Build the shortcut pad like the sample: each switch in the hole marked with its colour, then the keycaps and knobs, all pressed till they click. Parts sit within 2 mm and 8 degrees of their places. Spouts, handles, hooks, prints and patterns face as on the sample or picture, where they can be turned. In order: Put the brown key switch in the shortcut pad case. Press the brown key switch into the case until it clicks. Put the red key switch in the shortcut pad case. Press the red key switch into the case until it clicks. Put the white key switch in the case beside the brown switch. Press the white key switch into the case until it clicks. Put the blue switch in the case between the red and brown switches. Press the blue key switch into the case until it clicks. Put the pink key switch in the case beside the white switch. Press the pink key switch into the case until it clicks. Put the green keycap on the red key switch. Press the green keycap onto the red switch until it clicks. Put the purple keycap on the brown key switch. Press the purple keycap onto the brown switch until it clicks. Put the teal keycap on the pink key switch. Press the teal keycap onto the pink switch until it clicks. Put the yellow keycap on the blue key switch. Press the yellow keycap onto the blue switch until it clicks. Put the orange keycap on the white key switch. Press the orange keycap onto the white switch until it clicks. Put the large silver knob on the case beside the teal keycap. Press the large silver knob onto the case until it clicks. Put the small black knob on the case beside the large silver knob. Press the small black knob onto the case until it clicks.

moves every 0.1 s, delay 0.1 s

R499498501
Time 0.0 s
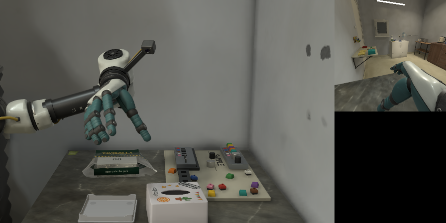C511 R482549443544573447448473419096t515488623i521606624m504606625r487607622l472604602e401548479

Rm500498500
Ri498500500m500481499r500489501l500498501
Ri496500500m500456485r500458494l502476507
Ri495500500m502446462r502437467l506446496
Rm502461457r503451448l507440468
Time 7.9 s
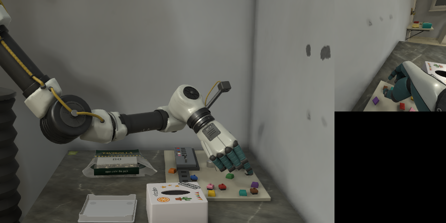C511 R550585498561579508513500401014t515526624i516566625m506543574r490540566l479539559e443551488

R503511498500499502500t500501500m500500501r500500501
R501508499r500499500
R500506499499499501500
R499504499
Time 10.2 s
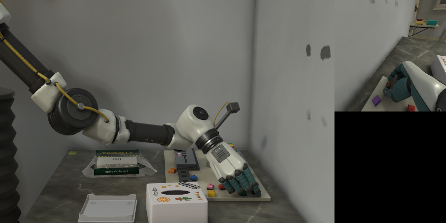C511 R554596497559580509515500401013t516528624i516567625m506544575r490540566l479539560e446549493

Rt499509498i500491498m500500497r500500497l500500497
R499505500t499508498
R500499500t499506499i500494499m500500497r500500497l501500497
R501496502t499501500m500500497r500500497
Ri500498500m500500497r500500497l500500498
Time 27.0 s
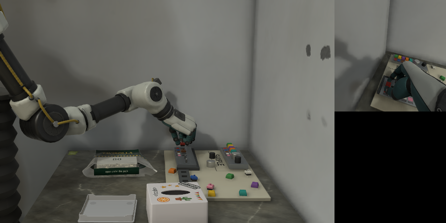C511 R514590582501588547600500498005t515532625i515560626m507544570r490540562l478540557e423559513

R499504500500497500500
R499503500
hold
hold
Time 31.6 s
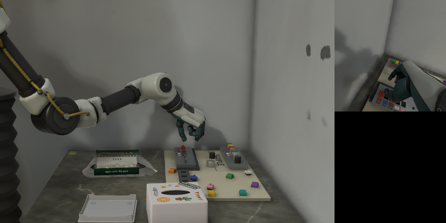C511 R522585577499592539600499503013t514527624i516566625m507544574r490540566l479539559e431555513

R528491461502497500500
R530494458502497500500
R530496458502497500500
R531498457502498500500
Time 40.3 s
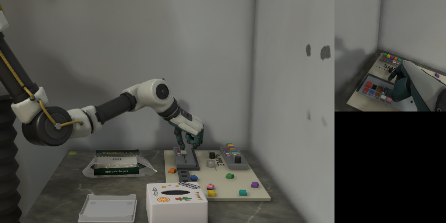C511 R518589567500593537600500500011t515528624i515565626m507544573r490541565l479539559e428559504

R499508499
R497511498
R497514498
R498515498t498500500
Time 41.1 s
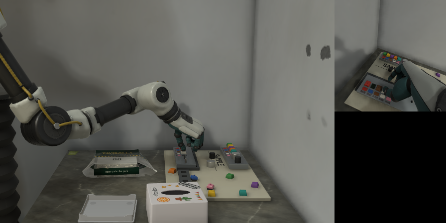C511 R518590567500592538600500501010t518529624i515565626m507544574r490540566l479539559e428559503

R499501502t493499501
R499502501t494499500
Rt495500500
hold
hold
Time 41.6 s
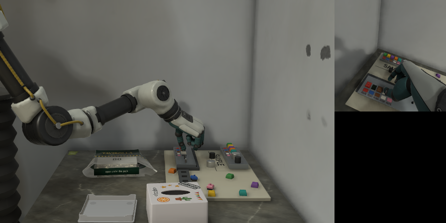C511 R518590567500593538600500500010t515529625i515565626m507544574r490540566l479539559e428559504

R498498499t496498500i500502500
R498494499t496497499m499500501
R499491499500501500500
R499489498501504500500t502499500
R498489494501508499500t503500500
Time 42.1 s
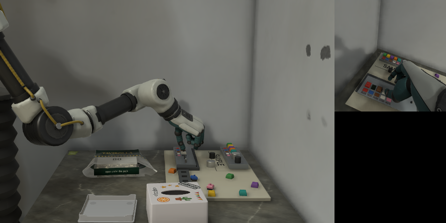C511 R519588567500593538600500499014t511526624i516566626m506544574r490540566l479539559e428559504

R497491490502511499500t503501500
R497492485503515499500t502501500
R496494481503518500500
R496496479503519500500
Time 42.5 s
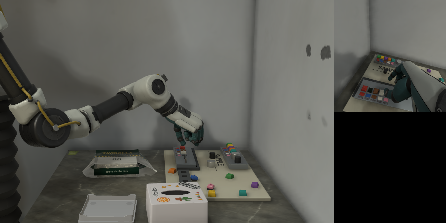C511 R518585562508591540598499481013t514527624i516566626m506544575r490540566l479539559e425561502

R496497478503519499500
R497497478503519498500
R497498477503519498500
R496498477502519499500
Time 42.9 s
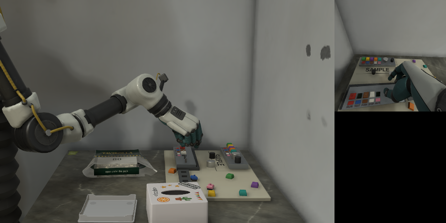C511 R518584553521589540589500455013t515527624i516566626m506544575r490540566l479539559e421563499

R496498476502519499500
R497498476502519498500
R497499476502519497500
R496500477502519498500
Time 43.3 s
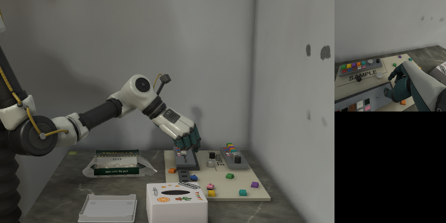C511 R517584543533587536574500433013t515527624i516566626m506544575r490540566l479539559e419564496

R496500477502519498500
R497499478502519497500
R497500478502520497500
R497501478501520497500
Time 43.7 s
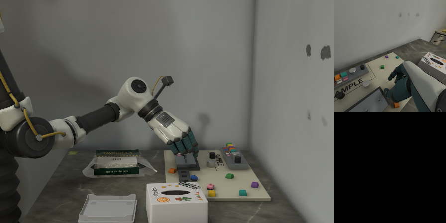C511 R516584533545585528553500415013t515527624i516566626m506544575r490540566l479539559e418564495

R497502479501519497500
R497503481501518497500
R498504484501517497500
R498506487500515498500
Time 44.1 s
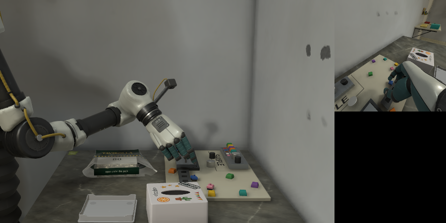C511 R516586524555582516528500404013t515527624i516566626m506544575r490540566l479539559e419564495

R498508491500512499500
R499508496500508499500
R499507498500504499500
hold
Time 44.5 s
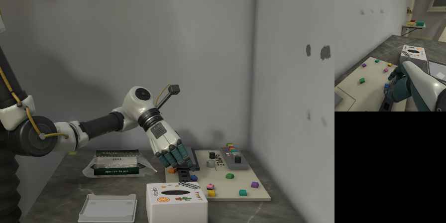C511 R516590520558581507513500401013t515527624i516566626m506544575r490540566l479539559e420564497

hold
hold
R501502500
R504506499500501500500
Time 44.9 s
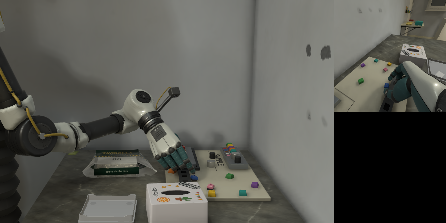C511 R516591520559581507513500401013t515527624i516566626m506544575r490540566l479539559e420564497

R506509499
R505509500
R502507500
R500505500
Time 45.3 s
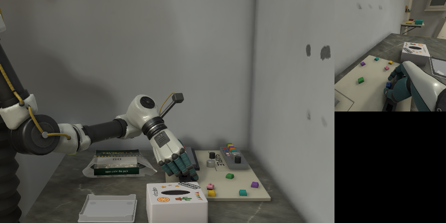C511 R518595520559581507512500401013t515527624i516566626m506544575r490540566l479539559e421563498

hold
hold
hold
Rt500505500i500494500
R499499500
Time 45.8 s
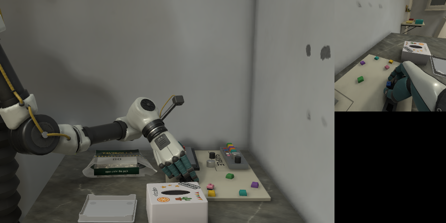C511 R518596520559581507512500401011t515528624i516565626m506544574r490540566l479539559e421563498

Rt500505500i500493500
Rt500505500i501493500
Rt500505500i501493500
Rt500503499i501496498m500500499
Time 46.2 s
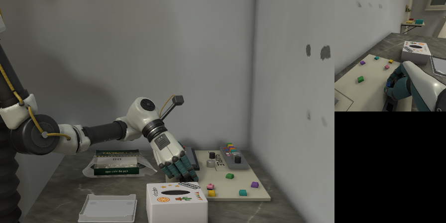C511 R518596520559581507512500401005t515531625i516559627m506544574r490540566l479539559e421563498

R499500500i500496498m500500498r500500499l500500499
Rm501500497r500500498l500500498
hold
Rm500500498r499501498
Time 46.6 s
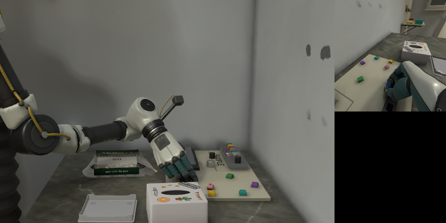C511 R518596520559581507512500401005t516531625i516558626m507544572r491540564l478539558e421563498

hold
hold
R499496500
R499492501500499500500
R499485503500497500500
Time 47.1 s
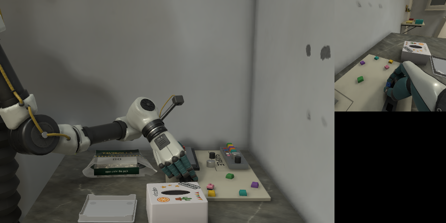C511 R518595520558581507512500401005t516531625i516558626m506544571r490541563l478539557e421563497

R499478506500493500500
R498476512500488500500
R497480518500485500500
R497485522500483500500
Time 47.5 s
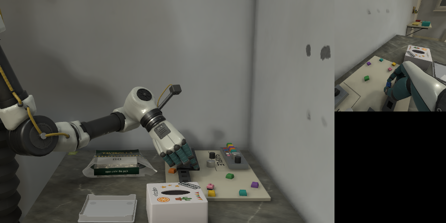C511 R518587525556581516527500404005t515531625i516558626m506544571r490541563l478539557e420564496

R497489525500482499500
R497492527500481499500
R497494529500481500500
R497495529500481500500
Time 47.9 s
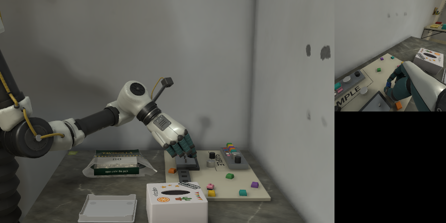C511 R517584536550581530551500414005t515531625i516558626m506544571r490541563l478539557e417565497

R497496529500481500500
R498496529501482500500
R498496529501482499500
R497498529500482499500
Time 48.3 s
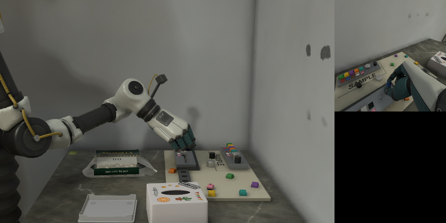C511 R516583549541581542572500430005t515531625i516558626m506544571r490541563l478539557e415565500

R497499530500481500500
R498499530500481500500
R498499529500481500500
R497500528501482500500
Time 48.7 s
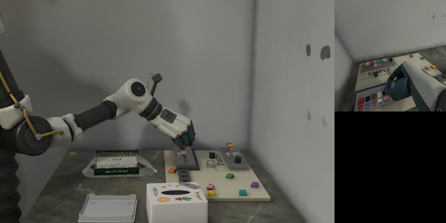C511 R515584562528581551588500452005t515531625i516558626m506544571r490541563l478539557e416564503

R497500528501481500500
R498502525500482500500
R499503523500483500500
R499505519500485500500
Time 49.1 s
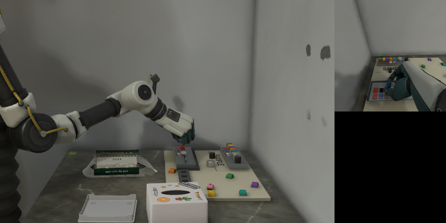C511 R514585573514581557597500476005t515531625i516558626m506544571r490541563l478539557e419563505

R498507514500488500500
R499508508500491499500
R499507504501495499500
R499505501500498500500
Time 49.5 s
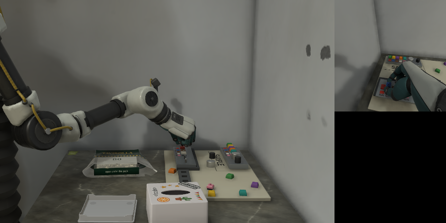C511 R514589577506581558599500490005t515531625i516558626m506544571r490541563l478539557e420562506

R498502500
R499499500500500500500
hold
hold
R499500500500503500500
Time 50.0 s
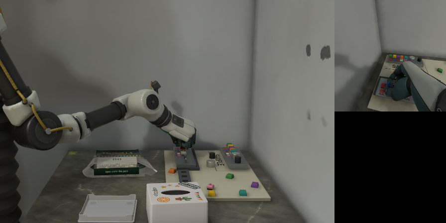C511 R514590577506581558600500490005t515531625i516558626m506544571r490541563l478539557e420562506

R499502500500506500500
R498504500
R499503500
R499502500
